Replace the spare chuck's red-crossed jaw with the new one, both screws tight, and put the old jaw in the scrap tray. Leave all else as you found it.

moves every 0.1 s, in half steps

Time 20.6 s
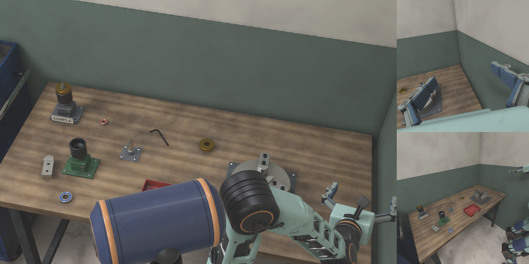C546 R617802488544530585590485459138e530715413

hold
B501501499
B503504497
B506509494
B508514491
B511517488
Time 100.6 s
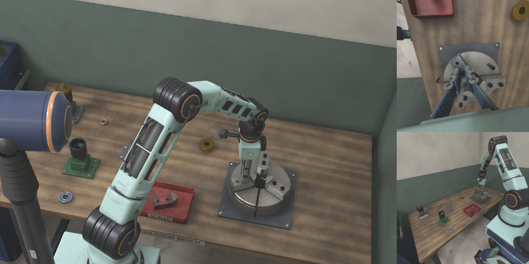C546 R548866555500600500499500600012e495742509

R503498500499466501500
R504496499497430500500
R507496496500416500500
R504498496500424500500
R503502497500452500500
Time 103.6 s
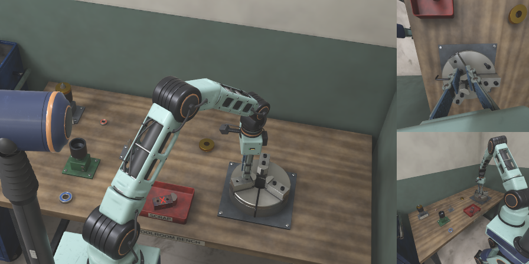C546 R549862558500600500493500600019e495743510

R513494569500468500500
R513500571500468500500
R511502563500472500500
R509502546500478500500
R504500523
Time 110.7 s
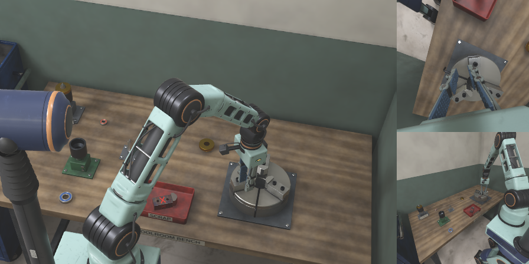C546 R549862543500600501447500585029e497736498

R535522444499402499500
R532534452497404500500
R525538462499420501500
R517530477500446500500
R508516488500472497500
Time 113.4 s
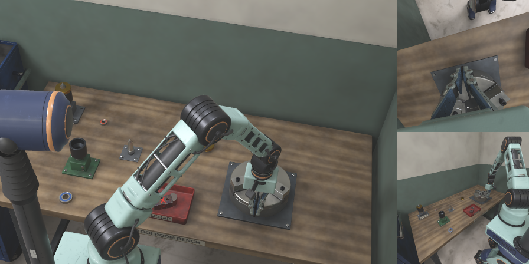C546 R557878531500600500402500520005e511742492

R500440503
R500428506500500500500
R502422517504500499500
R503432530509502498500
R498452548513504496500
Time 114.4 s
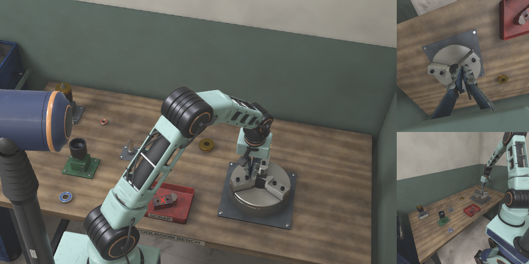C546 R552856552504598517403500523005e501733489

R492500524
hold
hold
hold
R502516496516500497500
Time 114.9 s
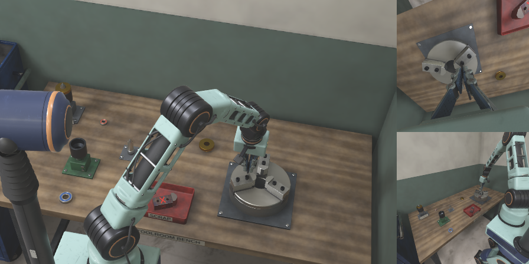C546 R551856555505598520403500523005e501733490

R502530493529500493500
R502526493522500494500
R500516497
R496508501
R493508501
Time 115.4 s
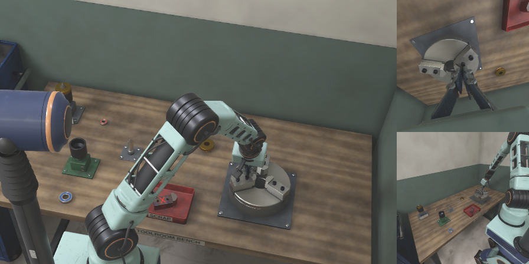C546 R551861554508594533403500524005e504733483

R496510498
R500510497
R500510494
R499512496496500501500
R499512499483500505500
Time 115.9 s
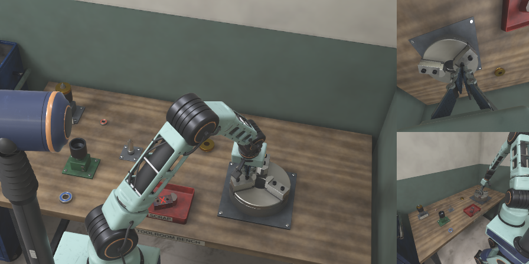C546 R550861554508594534403500523005e504733483

R500512503470500508500
R504510510463500509500
R502510509466500510500
R502510509473500506500
R503508506481502503500
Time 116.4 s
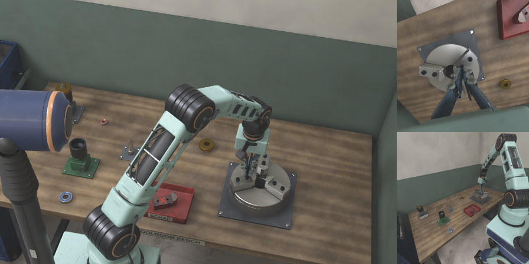C546 R551862556501600504403500523005e503740500

hold
R501504501499500501500
R501504501500500500500
hold
R500504500500500500511
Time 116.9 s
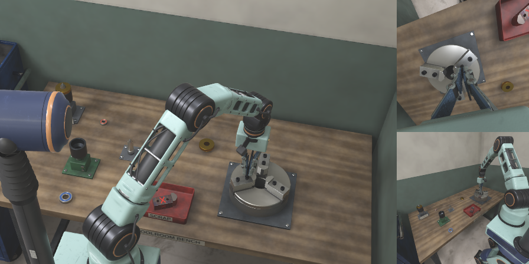C546 R551862557500600500403500524005e503742503

hold
hold
hold
R501494499
R501472499
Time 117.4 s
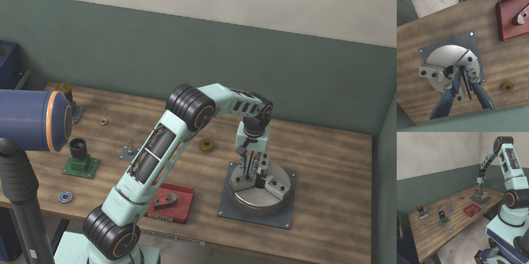C546 R551862557499600500403500524017e503742503

R497452506501500499500
R478462539
R463494566500500500483
R475530555
R503546519
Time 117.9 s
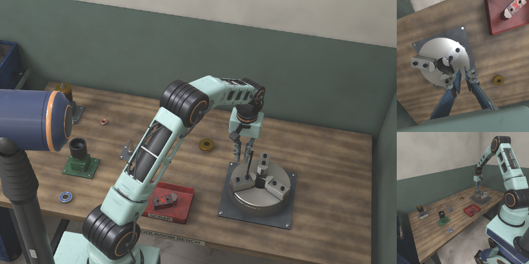C546 R546858567500600500403500524008e500743506

R553532493500500500500
R586512479
R579502445
R550500412
R495498402
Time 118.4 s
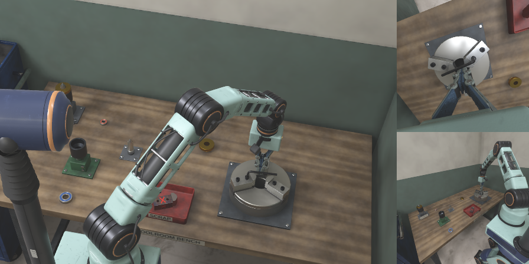C546 R562862556500600500403500524000e508746503

R449500414
R414500456
R398500500
R414500551
R449500587e487518539
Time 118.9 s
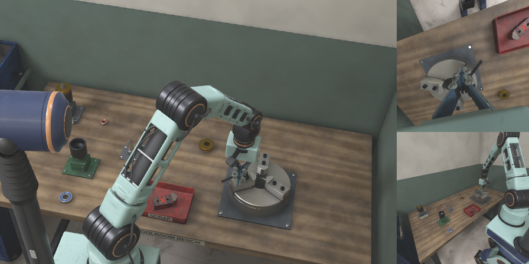C546 R542862549501600501403500524000e497735498

R502500598
R548500586
R585500550
R600502504
R586500452
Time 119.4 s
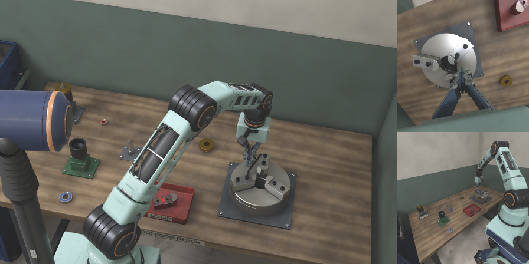C546 R555862565500600499403500524000e506748507

R555500415
R505498401
R458500409
R415500448
R398500492
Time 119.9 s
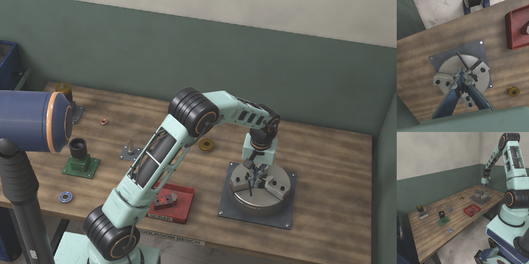C546 R553862544500600501403500524000e503738495

R411500545
R443500581
R491500600
R539500591
R581500557
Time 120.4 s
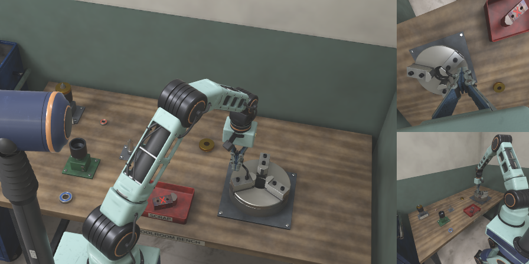C546 R543862563500600499403500524000e500742505

R601502514
R591500458
R562500420
R512498403
R465500408
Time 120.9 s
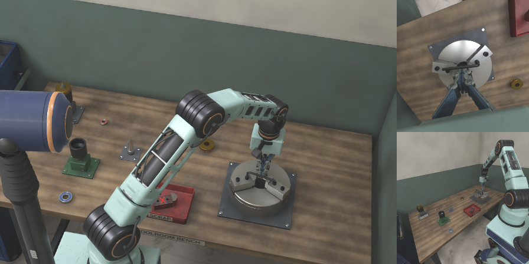C546 R561862552499600500403499524000e508745500

R424500442
R402500484
R409500536
R432500577
R485500597
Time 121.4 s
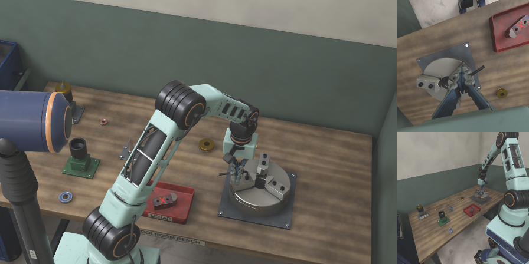C546 R541862550501600501403500524000e497736499

R530500596
R575500562
R598500519
R594500467
R573502434
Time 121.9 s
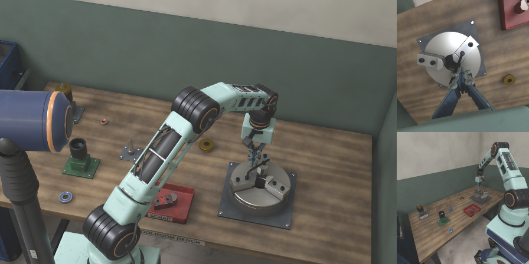C546 R558862564499600499403500524000e507749506

R540500445
hold
R500500500
hold
hold
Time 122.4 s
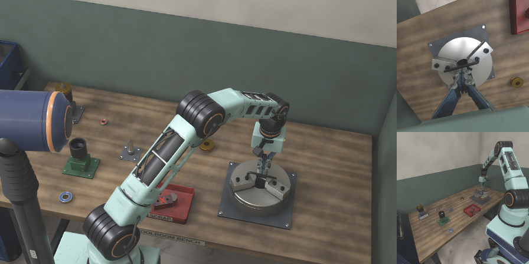C546 R563862557500600500403500524000e509748503

hold
hold
R482500457
R457500420
R424498428
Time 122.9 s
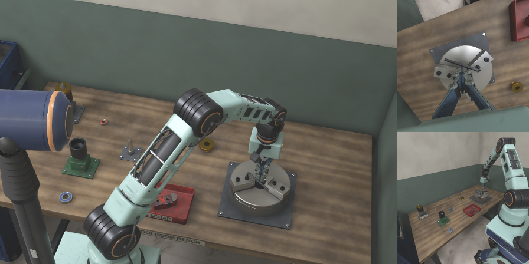C546 R559862548500600500403500524000e506742498

R402498472
R405502529
R426502570
R464500594
R499500598
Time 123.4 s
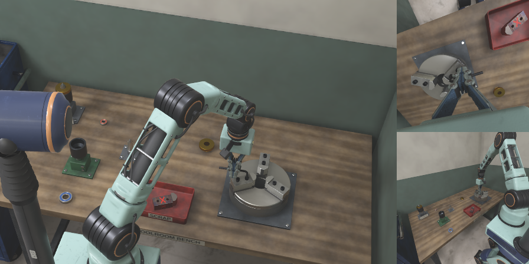C546 R539862556501600500403501524000e497737501

R535500587
R560500570
R574500543
R580500522
R572500505
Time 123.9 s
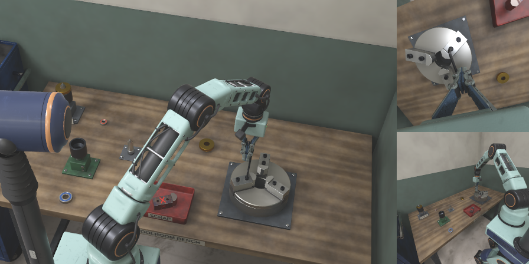C546 R551862572498600499403499524000e505751511

R563502495
R549502491
hold
hold
hold
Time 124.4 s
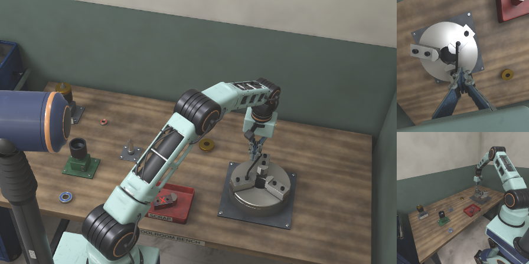C546 R557862572498600500403498524000e508754511

R501498501e496488493
R481494509
R480480507
R485470498500500500526
R492474467500514500500
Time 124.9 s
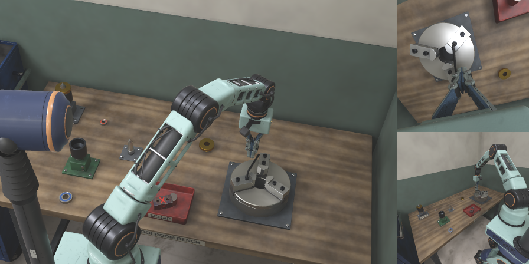C546 R554858573500600500403500524000e506750510

R492488437500530500500
R490492423500536500500
R488492427500534500500
R494496454500522500500
R498500486
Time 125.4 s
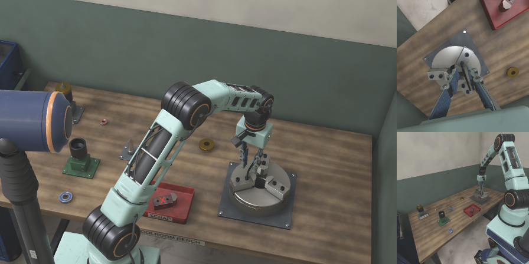C546 R552856557501600501413500549026e500739501

hold
hold
hold
hold
R500500500
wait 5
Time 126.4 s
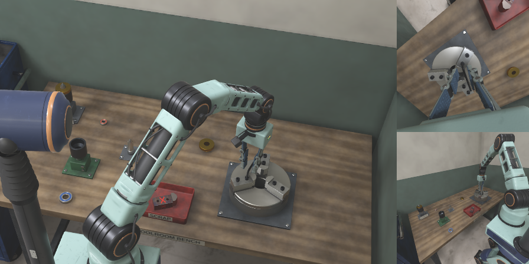C546 R552856557500600500413500549026e501740501

R499520501499494501492
R499536501499488501500
R499538501500490500500
R499524499
R499512499
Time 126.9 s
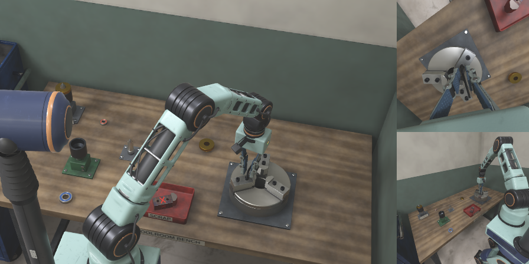C546 R551863557500600500410500544018e503742503

hold
hold
R500498500500500500482
hold
hold
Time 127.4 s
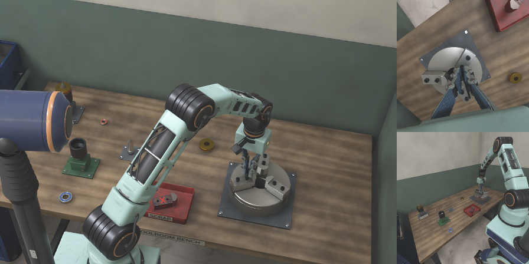C546 R551863557500600500410500544006e503742503

hold
hold
hold
R499498499507500496500
R497494497513502494500
R497484497510506493500
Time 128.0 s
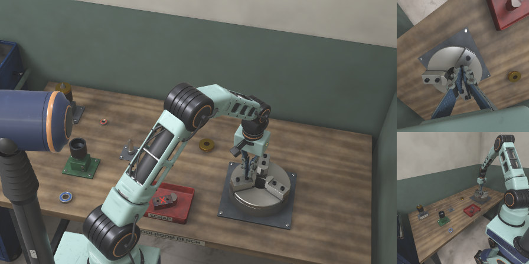C546 R551863556503600505410500544005e502740500

R496478498503516494500
R489476497503540492500
R478478490505564488500
R470484487509578483500
R465490485514580482500
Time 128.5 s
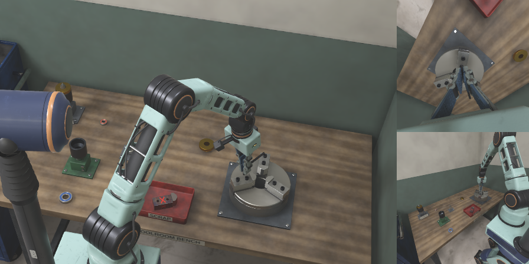C546 R547857555515599507438504578005e489732500

R472494487514566485500
R479494492510548491500
R490498498507526496500
R497500500
hold
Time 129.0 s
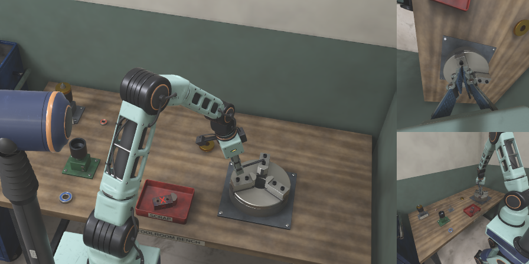C546 R542856553526596508471500596005e477729501

hold
R499518496502500485500
R496534493507500472500
R493530495507500478500
R496514498
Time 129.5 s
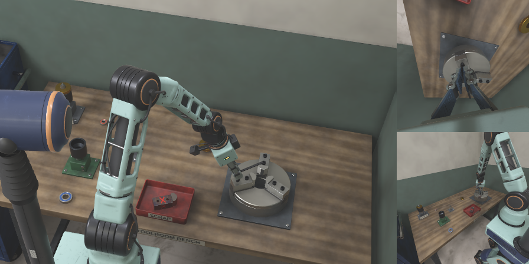C546 R542860552539591512471500596005e470730506

R499510501
R498510504
R497512503
R499508496
R496508496
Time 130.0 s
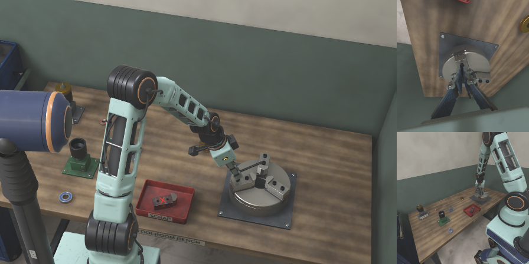C546 R541861552540591512471500596005e469731507

R497510497498500504500
R500510497493500517500
R504510499489500529500
R508510500487500536500
R511510501490500536500
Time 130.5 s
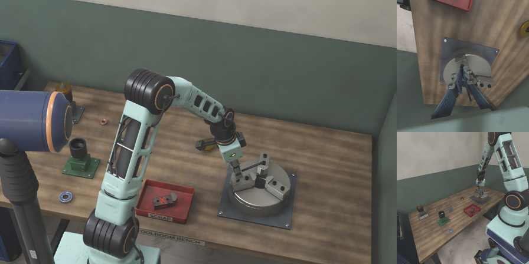C546 R542861552523597505472501596005e481732504

R511510501493500528500
R508510500496500517500
R506508500498498507500
hold
hold
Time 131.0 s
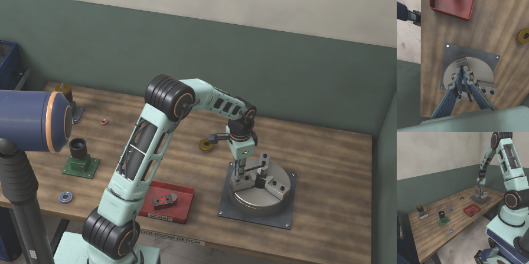C546 R543862553506600502471500596005e491736504

R504506499499500499511
hold
hold
hold
R499494501501500501500
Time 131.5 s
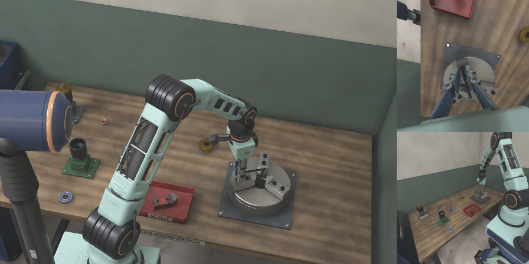C546 R544862553507600501471501596017e491736504

R499472501498500507500
R504452504495500512500
R525464537498500510500
R545494565498500504483
R537530550499500501500
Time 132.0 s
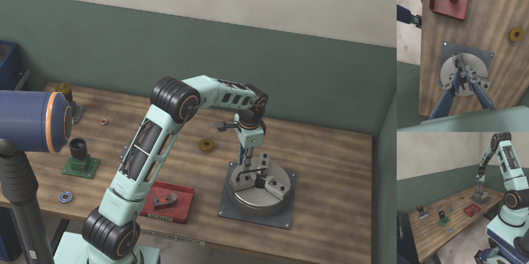C546 R548856560500600499471501596017e495740507

R521548511
R521534454
R524512413
R492500402
R449500414
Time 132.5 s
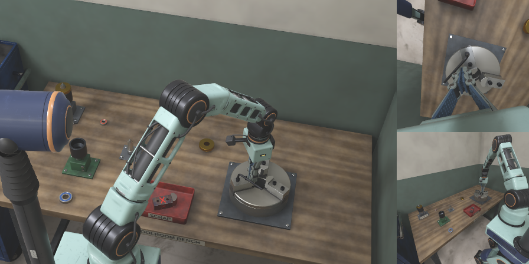C546 R553862547500600500471500596000e498739503

R412500456
R399500502
R417500551
R449500587
R501502599
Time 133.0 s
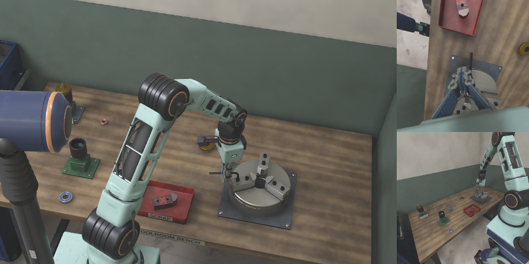C546 R532862551501600500471500596000e487733503

R547502587
R585500547
R600500501e561536502
R589500452
R558500415
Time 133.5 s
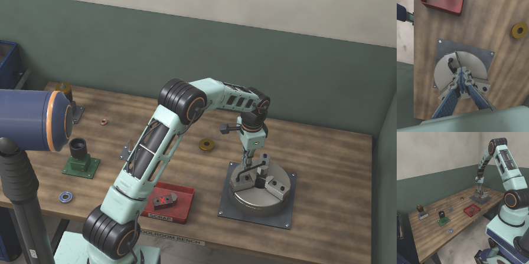C546 R551862559499600499471501596000e499744508

R502498401
R456498410
R418500448
R400500491
R409500545
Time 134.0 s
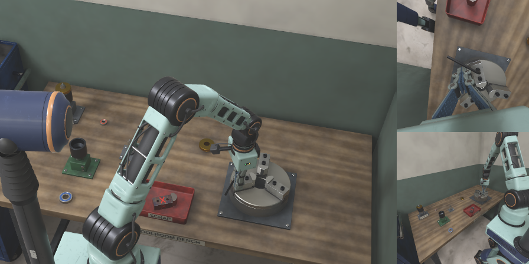C546 R539862542500600500471500596000e492732498

R439500582
R492502599
R542502591
R581500557
R599500511
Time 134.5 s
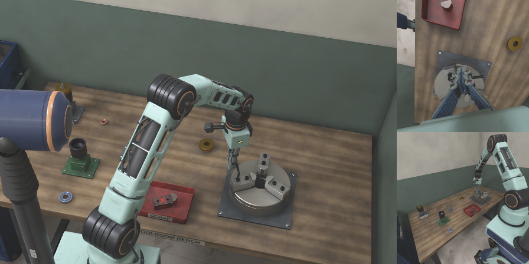C546 R540862563500600498471502596000e493741510

R591500458
R563500421
R511498404
R464498406
R421500439
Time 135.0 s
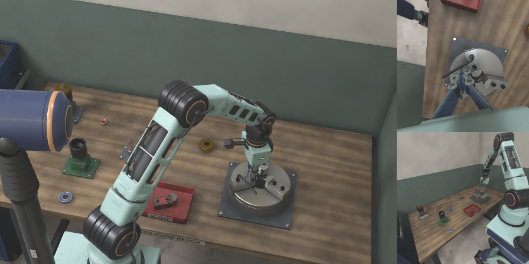C546 R550862544500600500471500596000e498737500

R402500484
R410500538
R435500577
R485500597
R530502596
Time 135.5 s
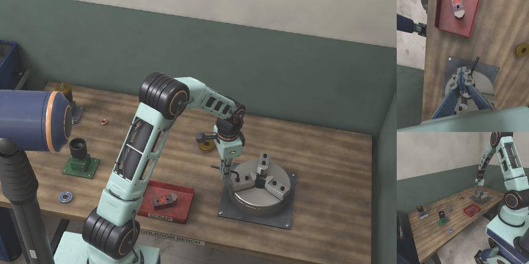C546 R532862555501600499471501596000e488735505

R576502563
R599500521
R594498467
R570500426
R519500405e510466445
